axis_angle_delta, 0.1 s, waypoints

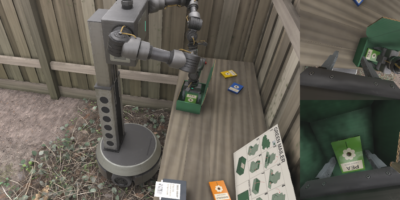R 464 8 819, 0 0 -100, -100 10 0, 91. L 464 211 962, 26 -20 -94, 0 -98 21, 70. Base. Camera 454 -1369 1948, -15 75 -65, 98 20 1

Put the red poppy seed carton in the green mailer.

right position: 0.0 0.0 0.0; rotation: 0.32 -0.28 0.91 0.9
left position: 0.0 0.0 0.0; rotation: 0.90 -0.38 0.22 0.8
base: 0.0 0.0 0.0
